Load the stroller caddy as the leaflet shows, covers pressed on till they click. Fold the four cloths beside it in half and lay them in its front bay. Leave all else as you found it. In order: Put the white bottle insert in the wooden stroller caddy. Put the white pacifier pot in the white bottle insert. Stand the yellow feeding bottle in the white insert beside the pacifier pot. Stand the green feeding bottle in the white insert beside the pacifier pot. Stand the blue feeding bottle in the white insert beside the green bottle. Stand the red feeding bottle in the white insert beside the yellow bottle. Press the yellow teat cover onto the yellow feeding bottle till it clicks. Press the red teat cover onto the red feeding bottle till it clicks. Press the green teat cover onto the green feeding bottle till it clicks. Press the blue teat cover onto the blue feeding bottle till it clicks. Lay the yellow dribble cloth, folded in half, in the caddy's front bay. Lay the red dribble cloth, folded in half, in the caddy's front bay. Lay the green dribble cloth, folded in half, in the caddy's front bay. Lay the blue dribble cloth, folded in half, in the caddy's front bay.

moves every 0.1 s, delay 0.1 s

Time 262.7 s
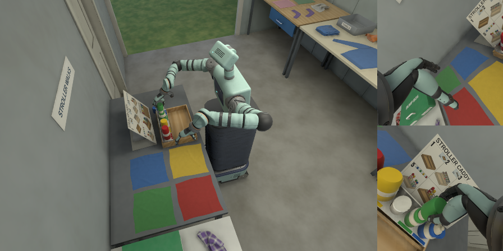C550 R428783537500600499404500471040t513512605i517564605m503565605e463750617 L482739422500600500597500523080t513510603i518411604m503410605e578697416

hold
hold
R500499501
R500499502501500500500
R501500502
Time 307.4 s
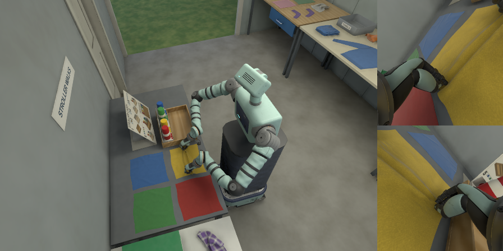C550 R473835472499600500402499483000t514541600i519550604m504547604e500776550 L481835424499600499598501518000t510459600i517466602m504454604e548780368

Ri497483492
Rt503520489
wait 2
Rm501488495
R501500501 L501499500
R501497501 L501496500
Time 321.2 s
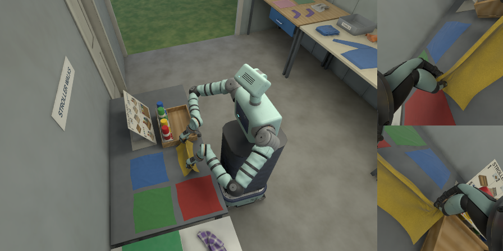C550 R474812472500600500403500477000t511546600i518545604m500545606e496765553 L485817426500600500597500523000t513465603i518455605m503454603e546773366

R503478501 L503479500
R503478500 L503478501500499500500
R503478500m503485492 L503479501
R502478501500499500500 L503478501
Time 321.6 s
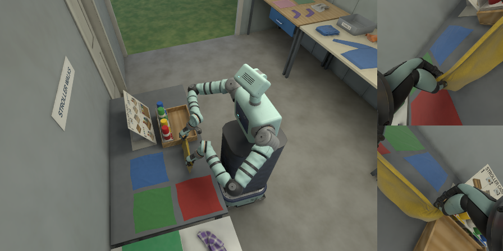C550 R475803472500600500403500477000t512546600i518545604m502546607e494759553 L485808426500600500597500523000t513465603i518455605m503454603e544769365

R502479501 L503479501
R502478501 L503479501
R503478501 L503479500
R503478500 L503478501500499500500
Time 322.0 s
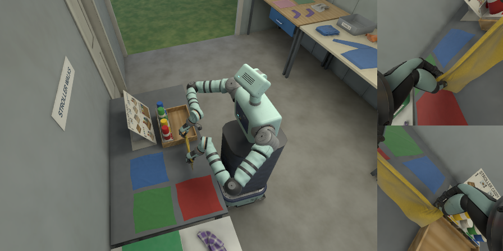C550 R475794473500600500403500476000t512546600i518545604m502546607e492753553 L486799426500600500597500523000t513465603i518455605m503454603e542764364

R502478500 L504478501
R502480501 L503480501
R502487501500499500500 L502487501
hold
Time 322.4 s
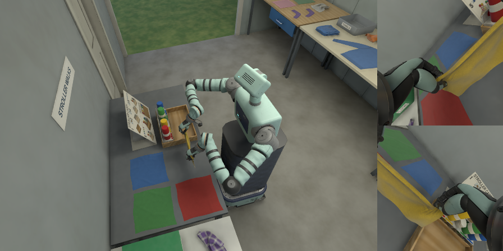C550 R476786473500600500403500476000t512546600i518545604m502546607e491748553 L487791426500600500597500524000t513465603i518455605m503454603e540759364

hold
hold
hold
hold
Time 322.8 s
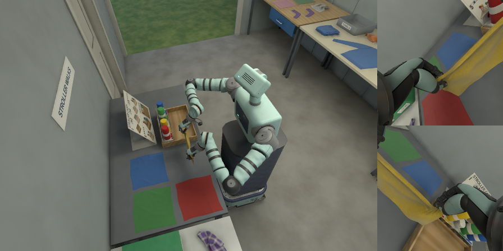C550 R476785473500600500403500475000t512546600i518545604m502546607e491748553 L487790426500600500597500524000t513465603i518455605m503454603e539758364

hold
hold
hold
hold
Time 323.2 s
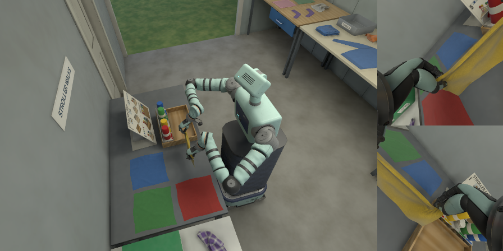C550 R476785473500600500403500475000t512546600i518545604m502546607e491748553 L487790426500600500597500524000t513465603i518455605m503454603e539758364

hold
hold
B500496500
B499488500
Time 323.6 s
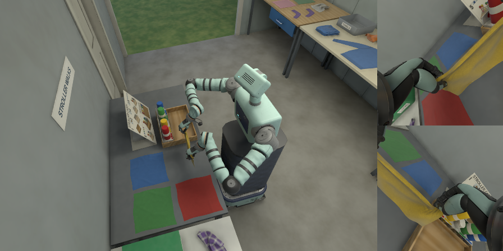C550 R476785473500600500403500475000t512546600i518545604m502546607e491748553 L487790426500600500597500524000t513465603i518455605m503454603e539758364

B497477500
B496466500
B496457500
B495450499
